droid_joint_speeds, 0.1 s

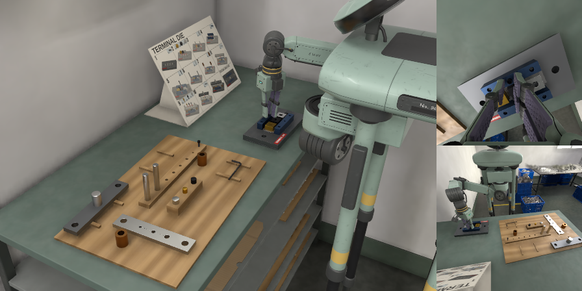R joints 105 101 -73 124 -70 97 50, 507 -245 917, 0 1 -100, -48 -88 -1, 16. Torso joints 605. Base. Camera -77 1091 1707, 43 -72 -54, -86 -51 1

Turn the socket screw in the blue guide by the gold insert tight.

[0.04, 0.09, -0.02, -0.01, 0.05, -0.05, -2.24, 0.87, -0.003, 0.000, 0.000, 0.00]
